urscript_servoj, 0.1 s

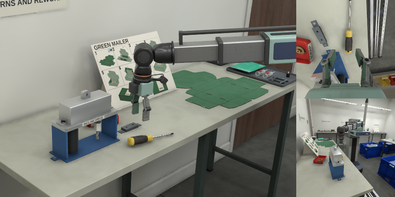R joints 47 84 134 134 0 -84 -34, 547 -528 893, 0 -1 -100, 21 98 -1, 56. Torso joints 704. Camera 1678 520 1581, -69 -62 -38, -68 73 5
servoj([0.8141, 1.4692, 0.134, 0.134, -0.0063, -1.4635, -0.6004])
rq_move(105)
set_torso([0.704])

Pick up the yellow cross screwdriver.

servoj([0.8104, 1.4373, 0.126, 0.126, 0.0006, -1.4421, -0.5276])
